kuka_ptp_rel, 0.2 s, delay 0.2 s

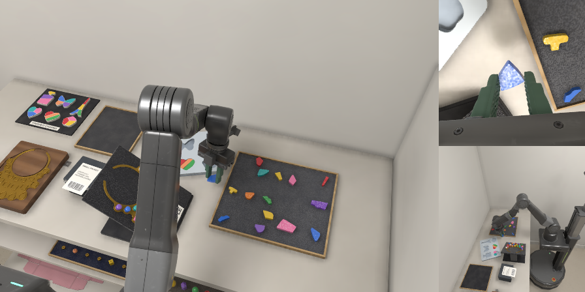R joints -8 52 73 5 65 24, 590 24 66, -20 6 -98, -33 -94 1, 29. Torso joints 509. Base. Camera -178 -249 1084, 65 21 -73, 29 -96 -2

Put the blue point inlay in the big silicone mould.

PTP_REL {A1 -4.81, A2 1.04, A3 -2.54, A4 2.17, A5 -0.35, A6 12.58}
GRIP(25.1)
